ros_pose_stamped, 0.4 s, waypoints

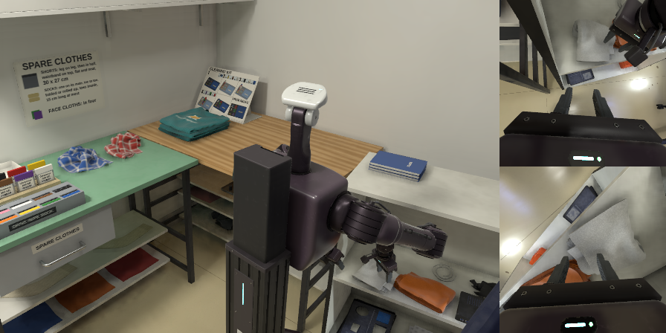R 560 -121 497, 30 0 -95, 42 90 13, 53. L 386 10 573, 54 -16 -82, -12 -99 11, 39. Base. Camera -848 -666 1661, 65 62 -43, 70 -72 2
right_pose: {position: {x: 0.5596, y: -0.1209, z: 0.4966}, orientation: {x: 0.222, y: 0.963, z: 0.032, w: 0.147}}
right_gripper: {position: 0.0529}
left_pose: {position: {x: 0.3863, y: 0.0105, z: 0.5732}, orientation: {x: 0.954, y: -0.042, z: 0.289, w: 0.072}}
left_gripper: {position: 0.0393}
base: {forward: 0.0000, left: 0.0000, turn_left: 0.000}

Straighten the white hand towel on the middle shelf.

right_pose: {position: {x: 0.5563, y: -0.1156, z: 0.4897}, orientation: {x: 0.389, y: 0.914, z: 0.037, w: 0.108}}
right_gripper: {position: 0.0559}
base: {forward: 0.0001, left: 0.0000, turn_left: 0.000}
